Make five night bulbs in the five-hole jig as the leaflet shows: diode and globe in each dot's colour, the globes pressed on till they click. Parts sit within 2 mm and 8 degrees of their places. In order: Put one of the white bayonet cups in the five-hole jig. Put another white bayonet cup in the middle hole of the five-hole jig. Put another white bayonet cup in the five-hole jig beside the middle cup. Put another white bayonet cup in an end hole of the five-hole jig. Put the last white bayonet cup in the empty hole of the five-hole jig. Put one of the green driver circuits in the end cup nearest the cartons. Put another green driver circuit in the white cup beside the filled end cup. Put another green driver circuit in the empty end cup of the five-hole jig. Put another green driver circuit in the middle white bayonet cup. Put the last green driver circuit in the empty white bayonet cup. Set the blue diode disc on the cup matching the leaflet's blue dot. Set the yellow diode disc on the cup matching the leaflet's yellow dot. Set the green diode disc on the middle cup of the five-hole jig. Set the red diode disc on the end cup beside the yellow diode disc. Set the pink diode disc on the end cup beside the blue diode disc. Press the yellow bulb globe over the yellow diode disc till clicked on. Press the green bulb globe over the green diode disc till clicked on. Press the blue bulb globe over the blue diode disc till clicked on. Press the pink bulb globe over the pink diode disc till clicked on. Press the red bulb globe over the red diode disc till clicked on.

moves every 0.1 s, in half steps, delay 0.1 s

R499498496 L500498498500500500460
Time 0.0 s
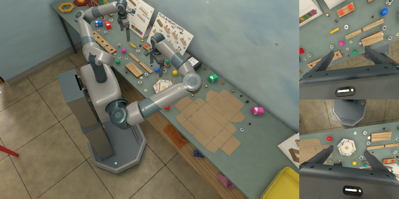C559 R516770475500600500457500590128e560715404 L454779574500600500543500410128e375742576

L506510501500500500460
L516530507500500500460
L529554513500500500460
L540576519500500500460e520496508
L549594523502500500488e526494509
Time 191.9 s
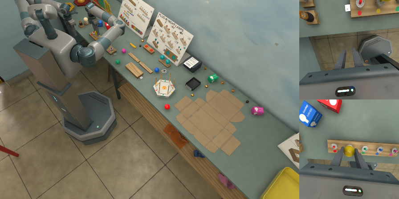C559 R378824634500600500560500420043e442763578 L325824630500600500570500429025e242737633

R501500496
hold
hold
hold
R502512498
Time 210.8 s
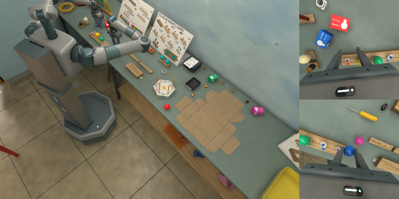C559 R427822590500600499581499441042e490764535 L382824656500600500570500429059e299739646

R391504568
R407504557 L500498498
R427504545
R456502527
hold
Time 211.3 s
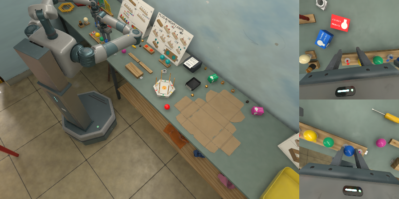C559 R405823604500600499581499441042e474766556 L382824656500600500570500429059e299739646

R494498501
hold
hold
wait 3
R503500495 L501498496
hold
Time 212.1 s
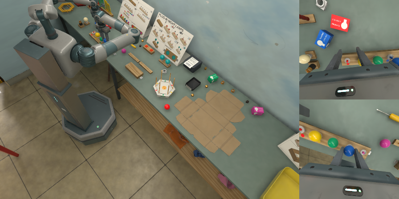C559 R403823605500600500581500441042e472767558 L382824656500600500570500429059e299739646

hold
R500498498
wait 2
R500512498
R500528498
R500534498
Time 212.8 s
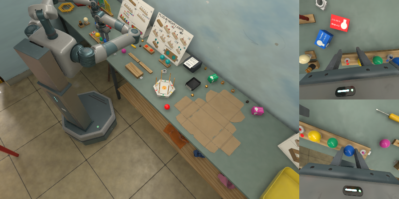C559 R403824605500600500581500441042e472767557 L382824656500600500570500429059e299739646

R500532498e499516496
R500526498e500508498
R500522498e500508498
R500518498e498512498
R500520498
